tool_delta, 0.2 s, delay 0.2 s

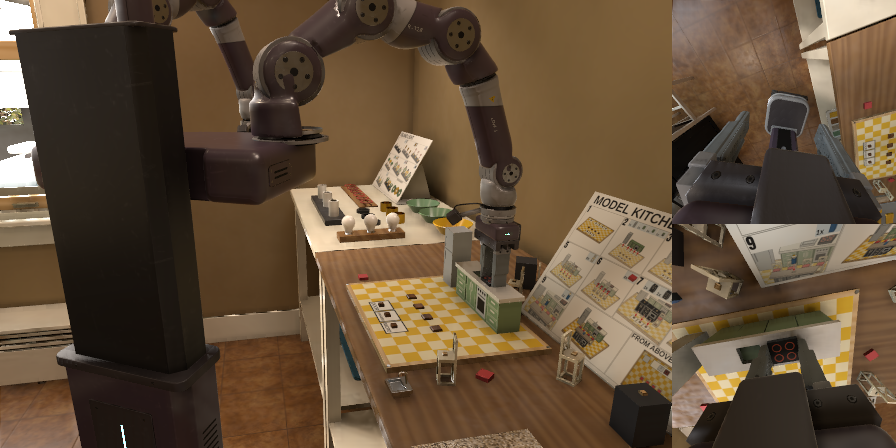R 320 390 928, 1 100 0, 17 0 -99, 39. L -218 237 1284, 0 100 0, 94 0 -34, 94. Base. Camera 493, -1 28 96, 100 2 0

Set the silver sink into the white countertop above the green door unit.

R500500501500500500513 L500500500500500500500 B500500500
